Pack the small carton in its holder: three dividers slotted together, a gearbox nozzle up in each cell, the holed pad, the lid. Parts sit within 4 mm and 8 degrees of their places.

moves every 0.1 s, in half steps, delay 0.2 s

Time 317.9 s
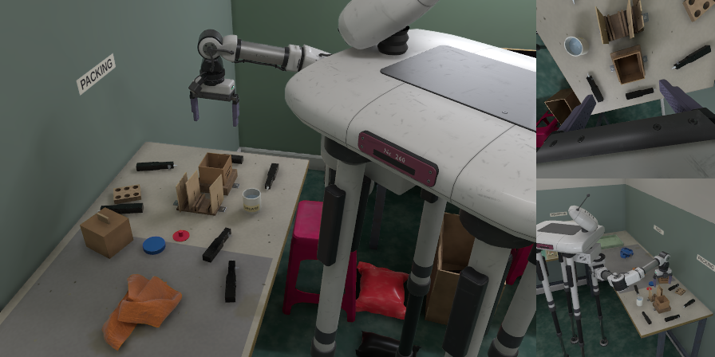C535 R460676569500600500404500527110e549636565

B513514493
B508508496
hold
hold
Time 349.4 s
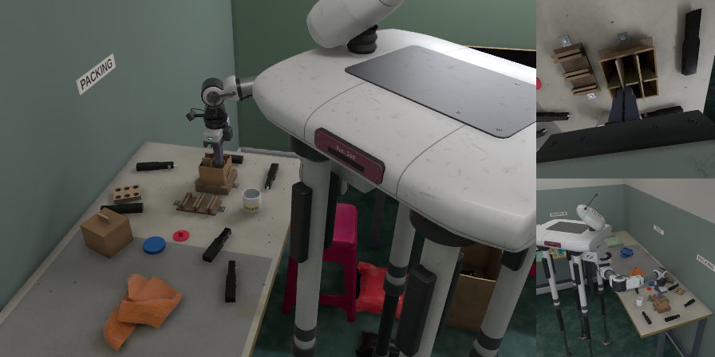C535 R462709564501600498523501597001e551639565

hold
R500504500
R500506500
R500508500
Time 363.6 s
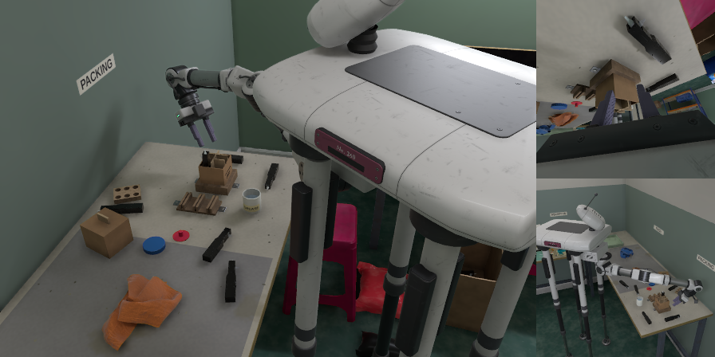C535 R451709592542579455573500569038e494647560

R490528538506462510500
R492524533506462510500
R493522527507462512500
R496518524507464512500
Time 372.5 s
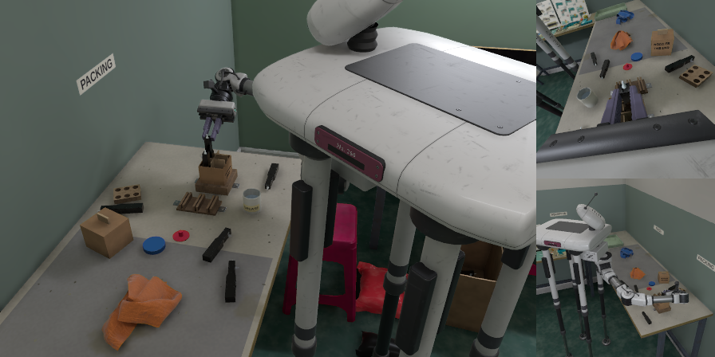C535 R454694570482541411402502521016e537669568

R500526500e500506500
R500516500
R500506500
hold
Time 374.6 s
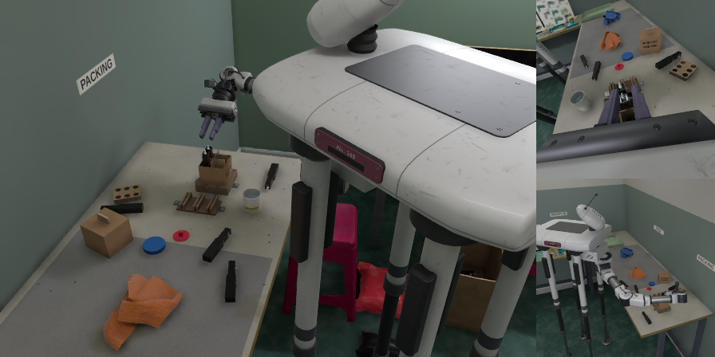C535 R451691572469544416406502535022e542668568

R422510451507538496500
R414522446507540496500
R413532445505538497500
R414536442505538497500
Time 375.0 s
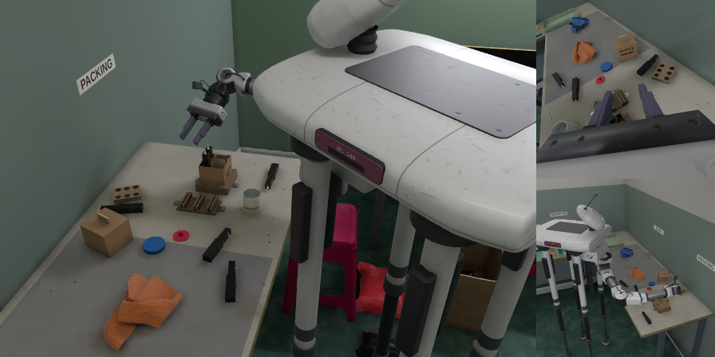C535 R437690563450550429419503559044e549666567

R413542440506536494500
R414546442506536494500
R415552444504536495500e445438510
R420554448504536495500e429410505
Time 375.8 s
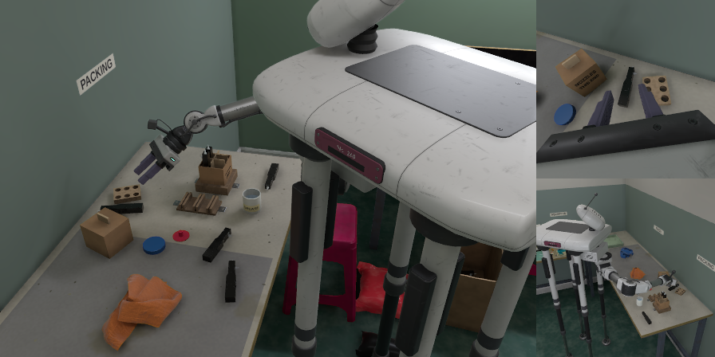C535 R403708540427559466460502592044e533648569

R473526481500522496500
R475518489502522499500e386396415
R479520496503522498500e421454442
R486528499502524496500e442484462
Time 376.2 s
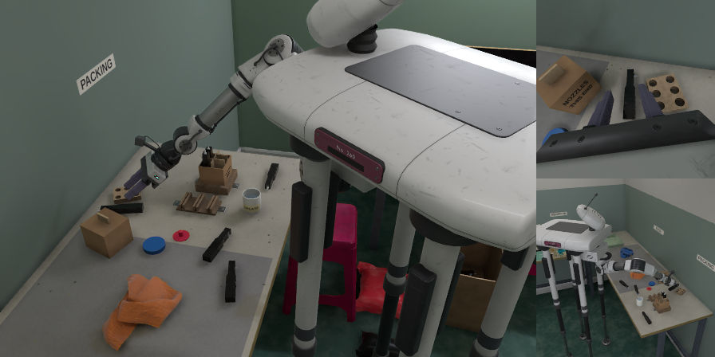C535 R396717534424563481478503597044e502614552

R490524499501520495500e460494475
R496514498e478498487
R499504498501504497500e495498496
Re499500498
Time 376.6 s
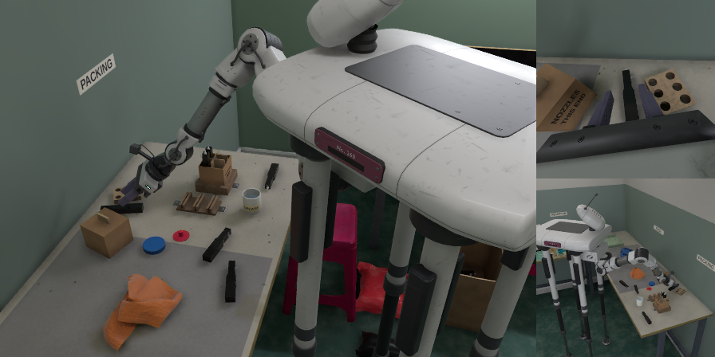C535 R393721534424564492491502600044e494612548

hold
hold
R501514502
R502528503e499528517
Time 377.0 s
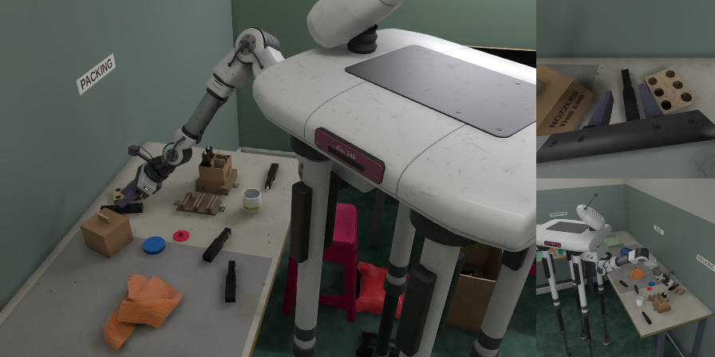C535 R393721534425565494493501600044e494612547

R500536504e502534522
R499532505499502498500e500534519
R494524501e497528514
R491518501e493522509
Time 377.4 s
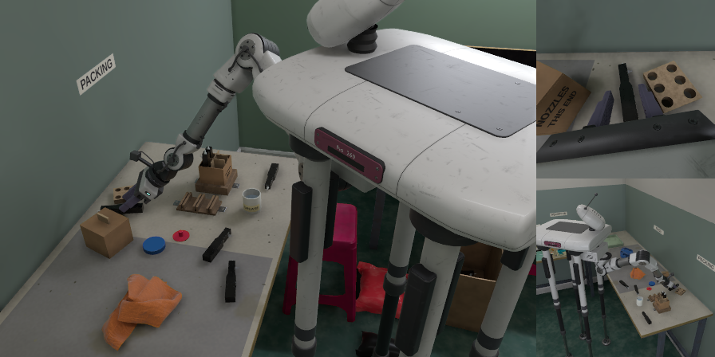C535 R393727534425566494493502600044e493616550

R490512499e493516504
R493508500e498514504
R496504500
hold
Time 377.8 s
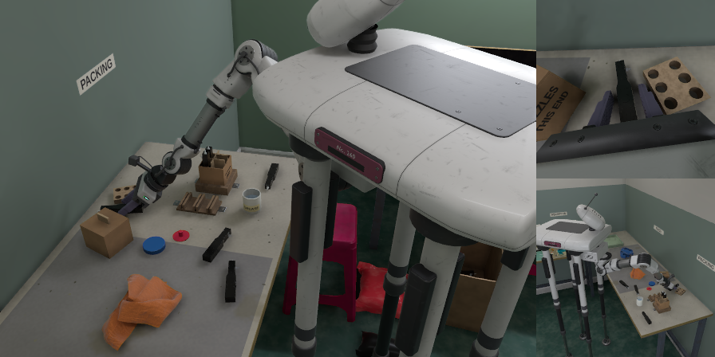C535 R391730534425566494494502600044e492621552

hold
R499500498500500500460
R500500500500500500460
R500500500500500500460
hold
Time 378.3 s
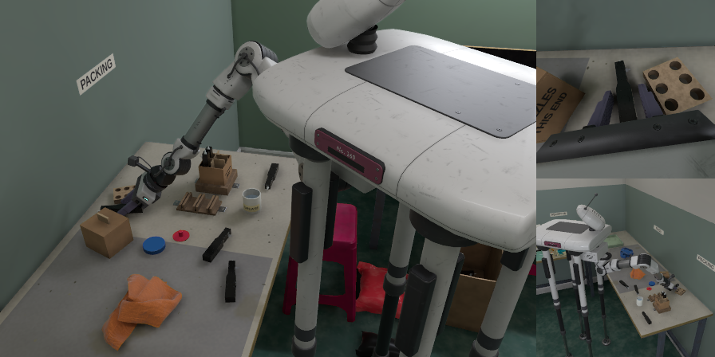C535 R391731534425566494494502600044e492622552

R500500500500500500467
R500500500
hold
hold
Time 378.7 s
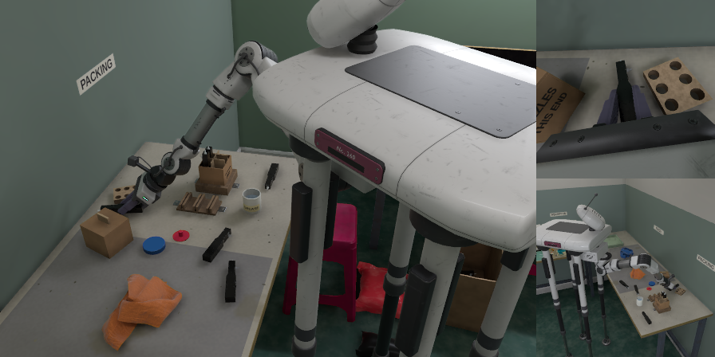C535 R391731534425566494494502600024e492622552

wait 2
R500486500500504500500
R500474500500510500500e500474488
R502468503500520500500e494464478
R502470508500530500500e487460470
R505474513502536499500e483464468
R508478514502538499500e487474475
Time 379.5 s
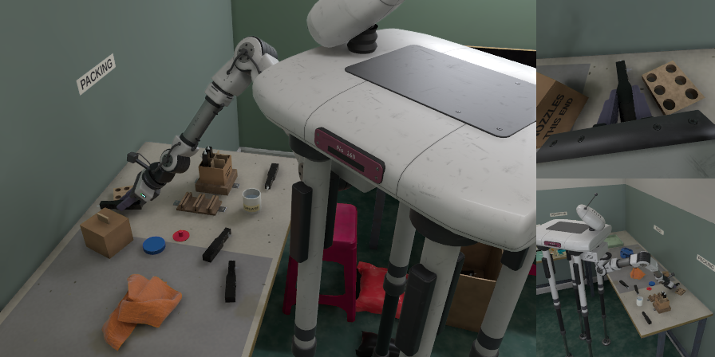C535 R391727534425566499501502600024e492618550

R512482516500540500500e491486485
R513486518500540500500e494496494
R515488521502540499500e498508504
R518490522502542499500e503518512
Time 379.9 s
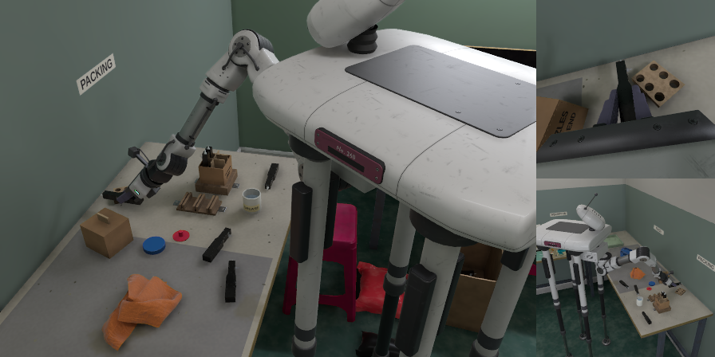C535 R392722537428566520528501596024e489612545

R521490523500542500500e504528519
R521492523500540500500e504534523
R521496523500540500500e503544528
R521498523500540500500e501554529
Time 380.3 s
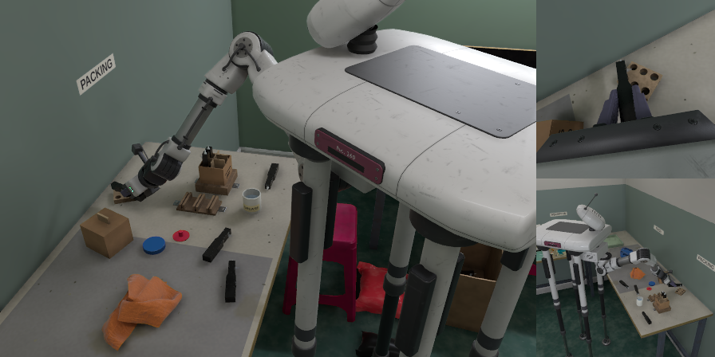C535 R396719542437566541555500584024e490615547

R523500523500540500500e500560528
R526500524502540499500e494550517
R525502522503540501500e482532501
R521504520501540502500e474520492
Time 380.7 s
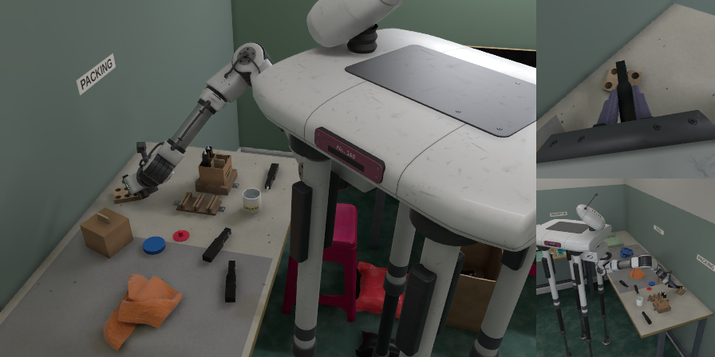C535 R400719547452566557576500565024e491625553

R521506520500540500500e473518490
R523508519500540500500e473520490
R522512517500540500500e472522489
R522512517500540500500
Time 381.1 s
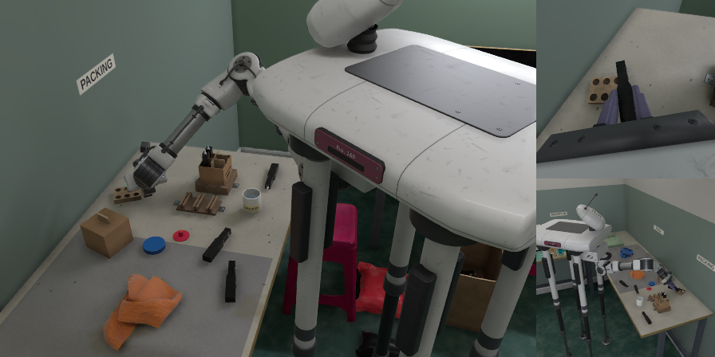C535 R405719551470566569592499540024e487631552

R520514514500540500500
R519514512500540500500
R517518509502540499500
R517520509502540499500
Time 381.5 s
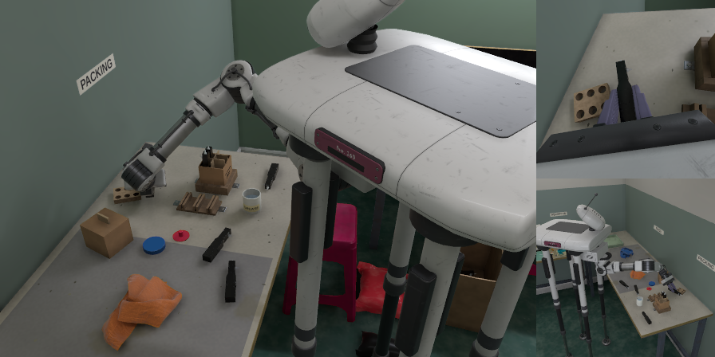C535 R410722555492566575599499512024e482636551

R514522503500538500500
R511520503500536500500
R508520502500528500500e477524486
R504520502500518500500
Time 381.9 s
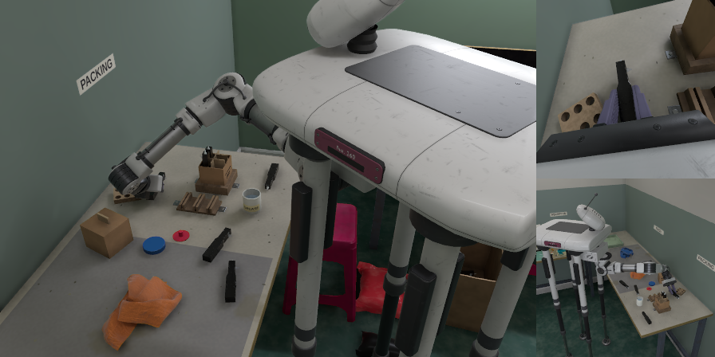C535 R413726556514565575599498483024e476643548

R500516500501508502500
R500512500
hold
hold
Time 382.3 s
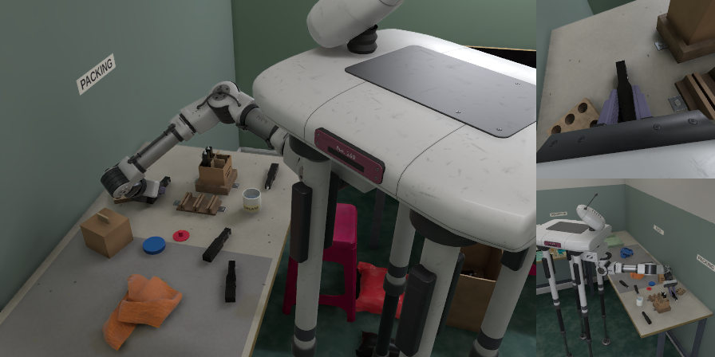C535 R414730557525565572595498468024e473648546

R500502500500500500518
hold
hold
hold
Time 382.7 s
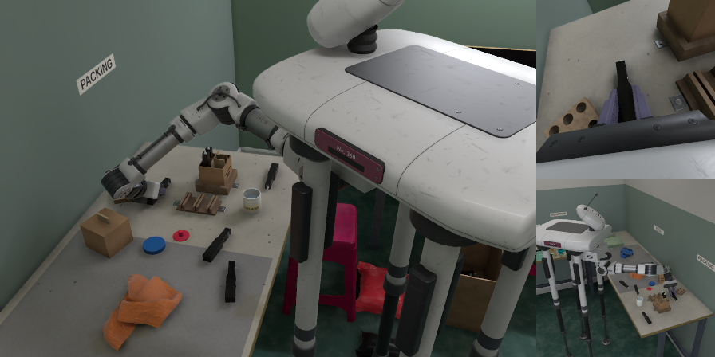C535 R414731557525565572595499468026e473648546

hold
hold
R499482498498500501500
R499464498494500501500
R499458498486500504500
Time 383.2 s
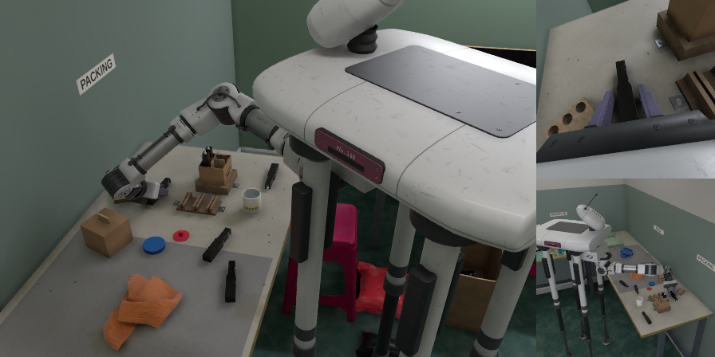C535 R414731557525565572595499468042e473648546

R500464500478500506496
R499470503471500510500
R503476505465500512500
R505480509463500513500e556486534
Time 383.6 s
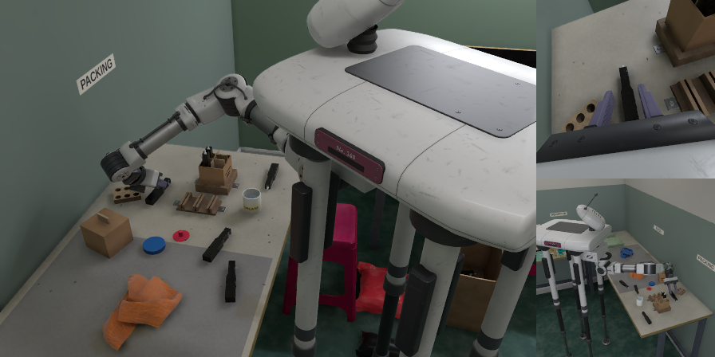C535 R414722556522574564595499469042e477644549

R505482513463500513500e556488532
R506484517463500513500
R507486519463500513500
R508488521463500513500
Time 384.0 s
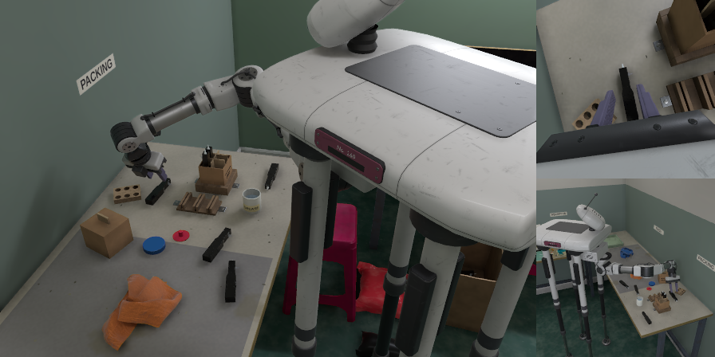C535 R414718558515589542595499469038e489641556

R508492521462500511500
R509494523462502511500
R507496524463502513500
R507498524463500513500
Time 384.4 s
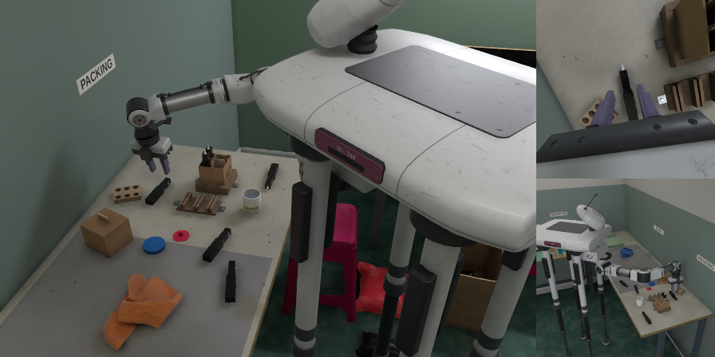C535 R416716563507598516595498468038e500644562

R508502521463500513500e533534513
R507504519463500513500e527536510
R506506517463500513500e523542507
R505510513463500513500e515546505
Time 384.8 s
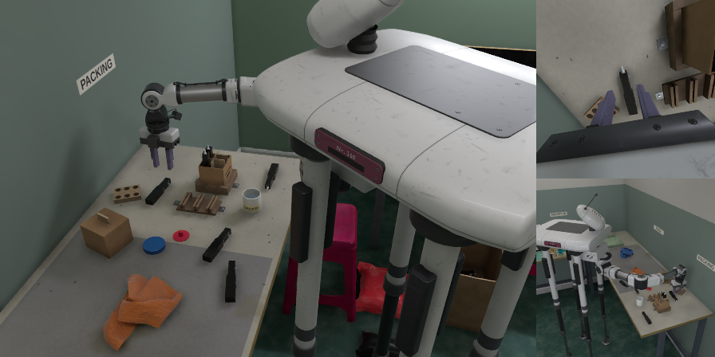C535 R417715567498599490595499468038e508651566

R504512511462500514500e513548502
R502518508463500513500e506548499
R501518506465502512500e502546496
R500518500469502511500e498542497
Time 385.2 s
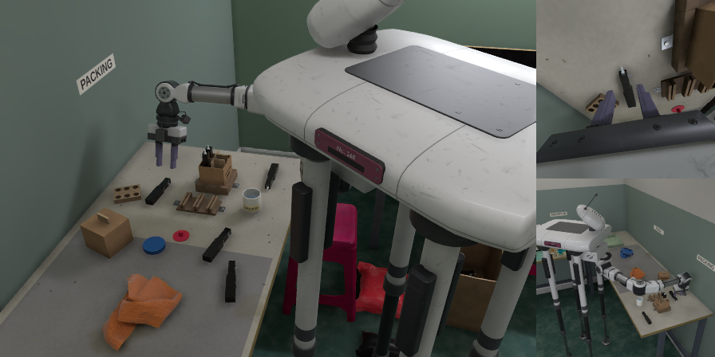C535 R418717570489592463595499468038e512660567

R500516500475500508500
R500510500487500505500
hold
R499500498500500500500
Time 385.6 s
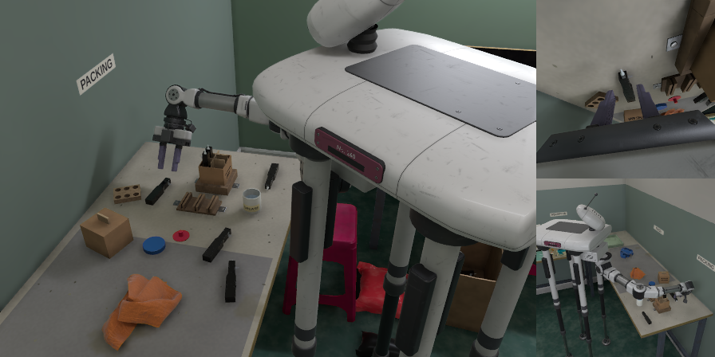C535 R418721571483582445595499468038e511669566

R500500500
R500500500
R500502500
R499516498
R498530497
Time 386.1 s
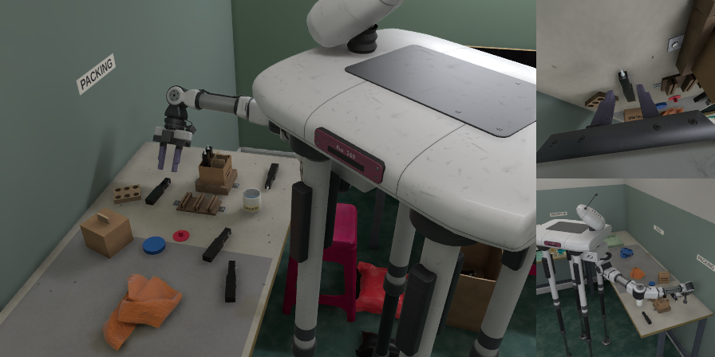C535 R418721570482582445595499468038e511670566

R497536495
R496532493
R496524493
R498514492
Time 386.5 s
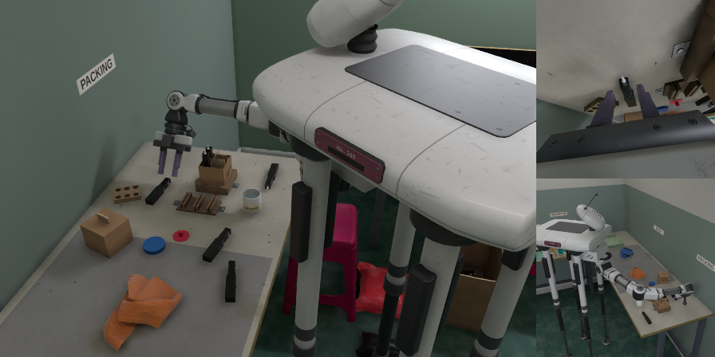C535 R418726570482582445595499468038e511673565

R498506497
hold
R500500500
R500500500500500500462
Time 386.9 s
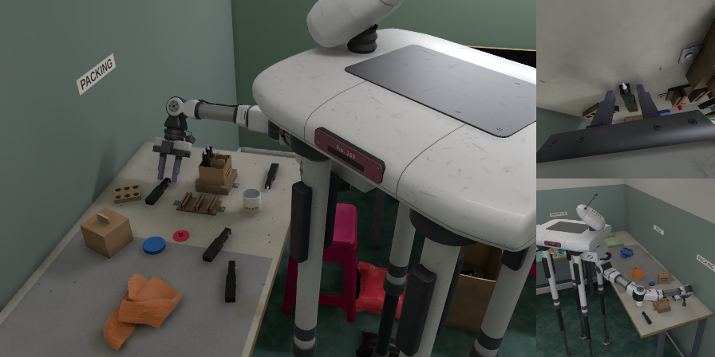C535 R417730568482582445595499468038e511675565

hold
hold
hold
hold
hold
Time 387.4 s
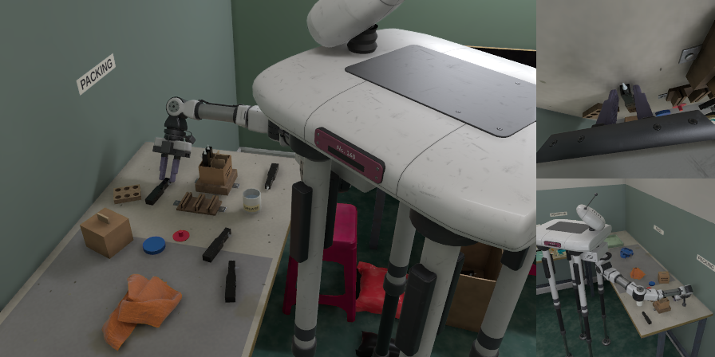C535 R417730568482582445595499468019e511675565

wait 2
R503476501e503484505
R505452501e511470507
R509434504503506498500e521460511
R512432504505512497500
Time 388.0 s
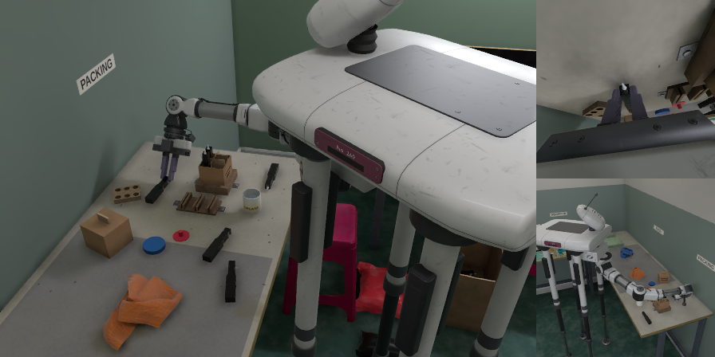C535 R417727569482582445595499468016e511674565

R513442506509522495500
R511456507513528495500
R512470509515534491500
R511478510515534491500
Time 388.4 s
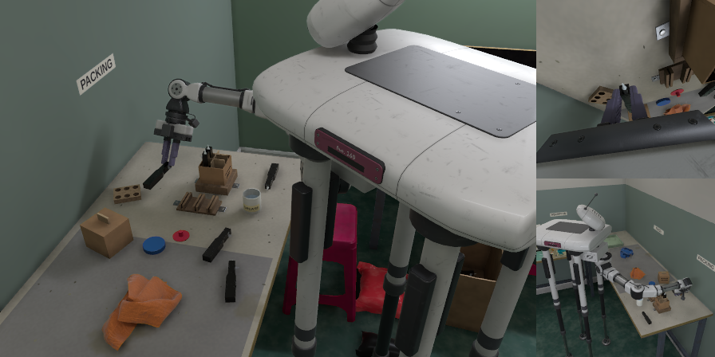C535 R420713570478586454589498454016e519664568

R511482510514534489500e526458505
R510480508514534489500
R512478509513536487500
R512478509512534486500
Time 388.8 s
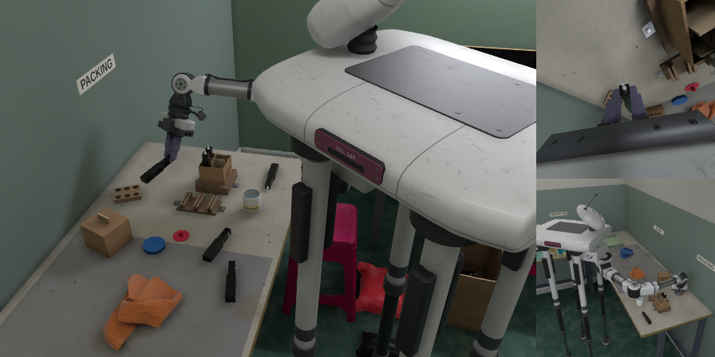C535 R422709572475591468577498436016e524659569

R512478509512534486500
R514478508511534487500
R516478507510536485500
R517478509509536483500e494454494
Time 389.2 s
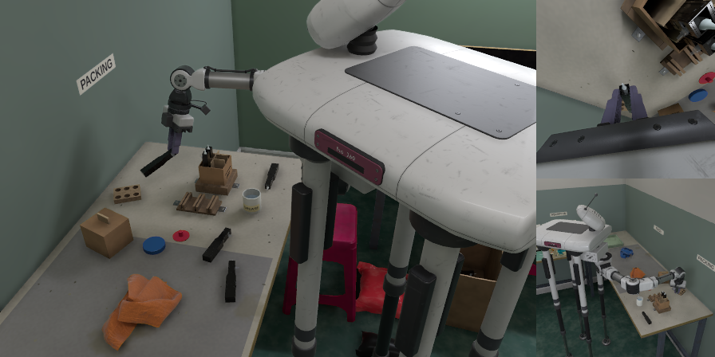C535 R424704574478596482558498419016e527650569

R516478507509534483500e493452492
R517478506507534484500e490456492
R517478506506534483500
R517476506503534482500
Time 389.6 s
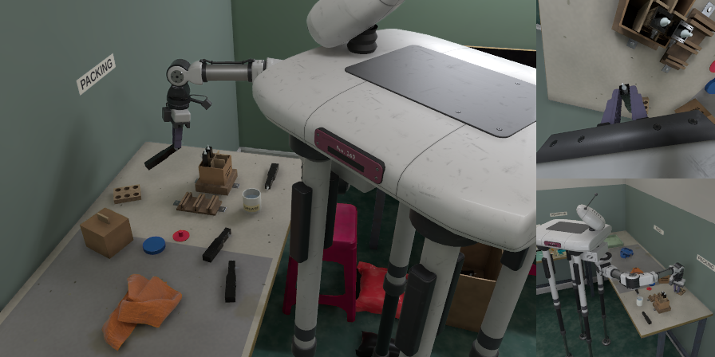C535 R429699575488599494532499405016e526639567

R519478505503534482500
R519478505503534482500
R519478505501534483500
R519476505500536481500e479472489
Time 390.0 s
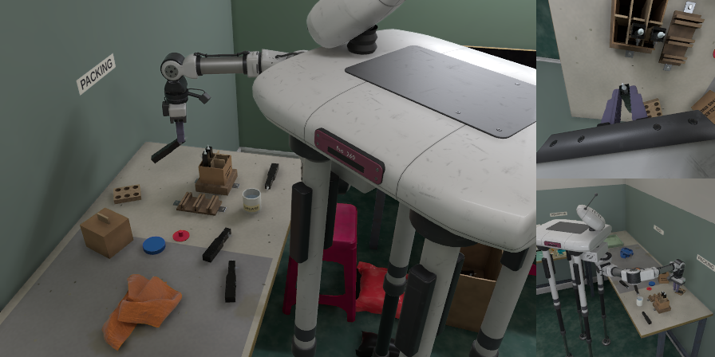C535 R432695577499600498511498401016e523634566

R520478502499536482500e478474490
R520478502499534482500e480478491
R520480502496534481500
R520478502496534481500
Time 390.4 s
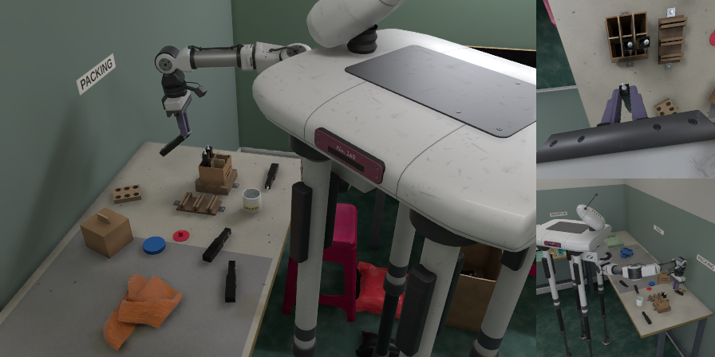C535 R436691578511599497485499401016e519629564

R520478502494534483500
R519478500492534484500
R519480500492534484500
R518480499491534485500e487494494
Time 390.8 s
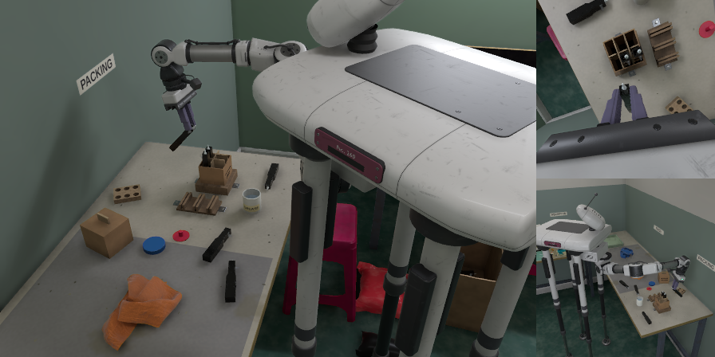C535 R440686578523597489461499408016e515627562

R518480499491534485500
R516478500489536486500
R516480500489536486500
R515482498487534487500
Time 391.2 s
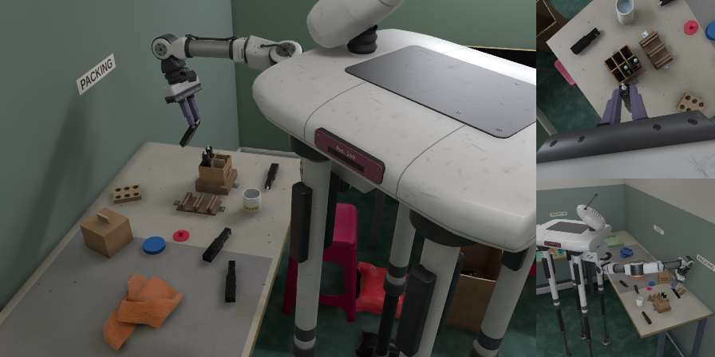C535 R444682578530593476439499421016e513626562

R515482498486534488500
R513482499487534489500e498502501
R512482500485534490500e501494497
R511482498485534490500e501486495
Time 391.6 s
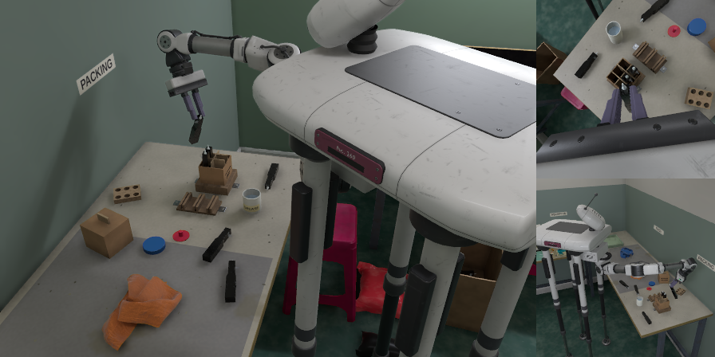C535 R447678578530587460421500439016e512628562

R510482497483534491500e504486495
R510482497484534493500e508486498
R509484499483536494500e515496502
R509484499483536494500
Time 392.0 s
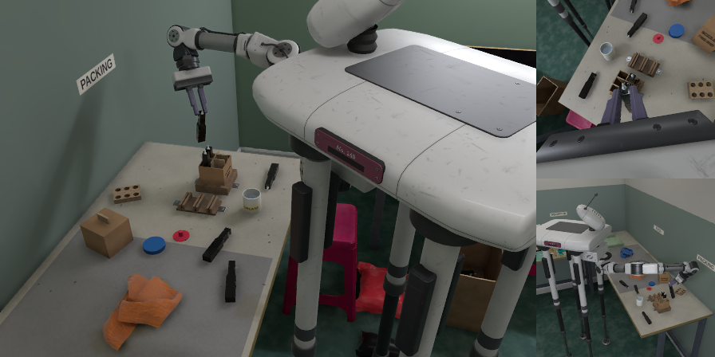C535 R449674577524579444408500461016e512626561

R507486500482534497500
R506486499482534497500e537528515
R504488500482534497500e544542518
R505488501483534499500e549544520
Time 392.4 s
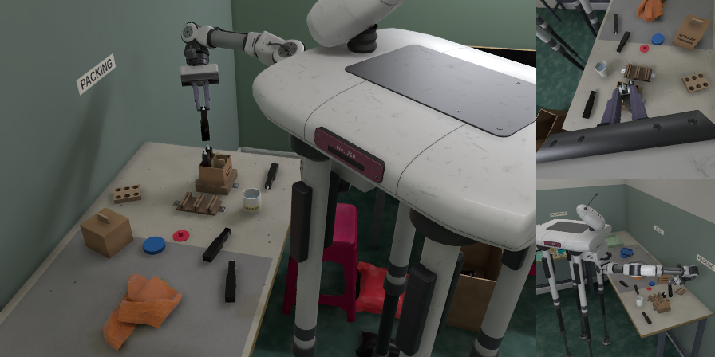C535 R451671577510571430401500485016e516626562

R507486503482534501500e554542516
R508486502482534501500e555536514
R511488503487528501500e550532510
R514488503489520502500e542530508
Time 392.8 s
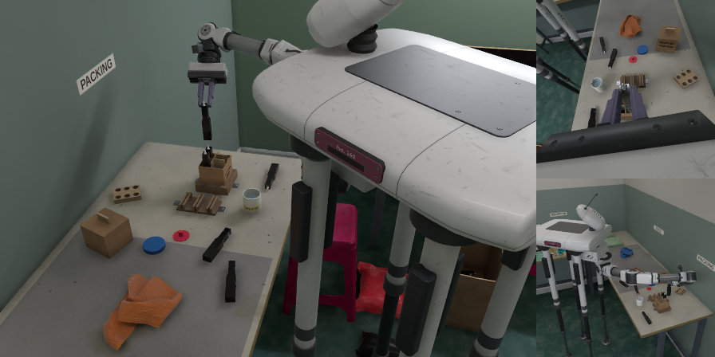C535 R452668577492561421401500510016e526634566

R509492504494510501500
hold
hold
hold
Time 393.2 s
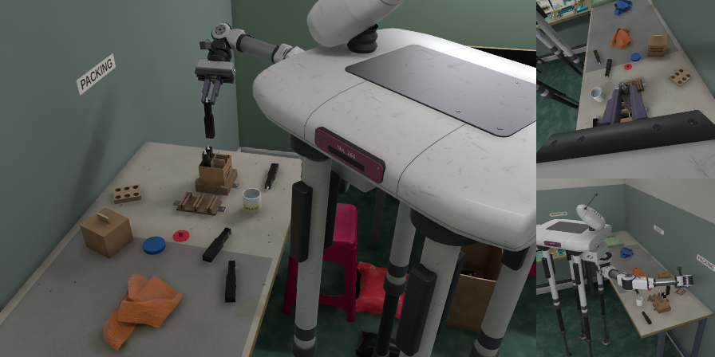C535 R454666578482556419403501523016e534640568

R502516499
R503534501
R503552501
R500558500
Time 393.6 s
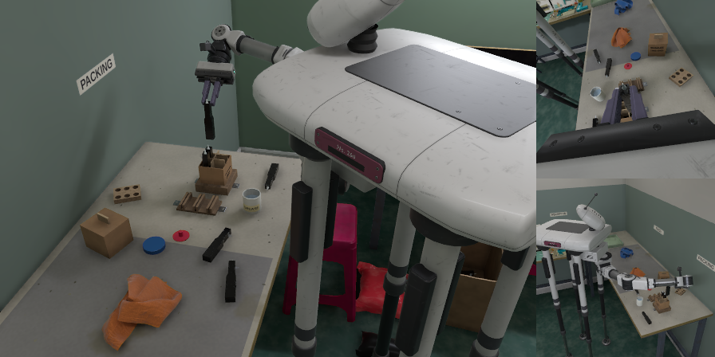C535 R454668578482556419403501522016e534640568

R501550497
R500536496e505512501
R500526496e506502499
R501520495e507506500
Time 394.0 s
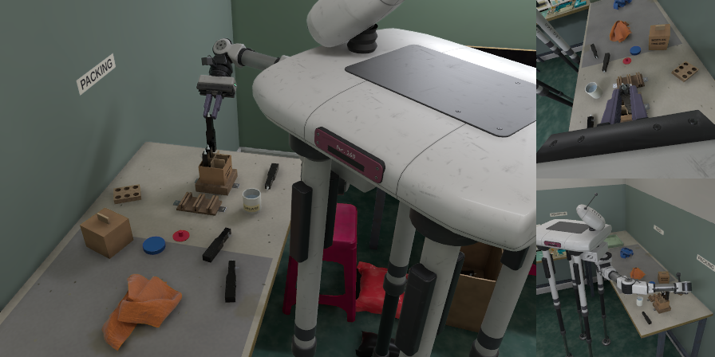C535 R454678578482556419403501522016e536646569

R501518497e504506500
R499514498e504508500
R500510500e500504500
hold
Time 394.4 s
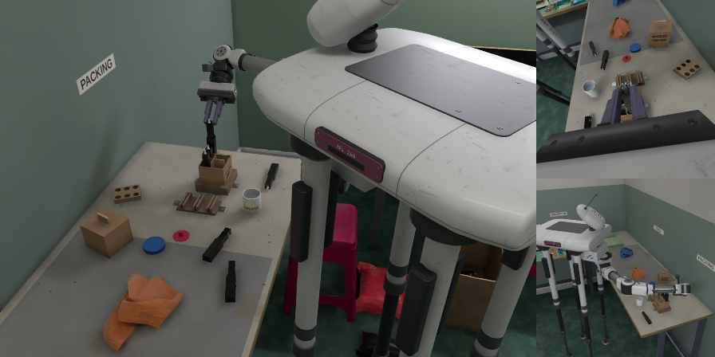C535 R455683577482556419403501522016e537647569

hold
hold
R500518500
R501538502
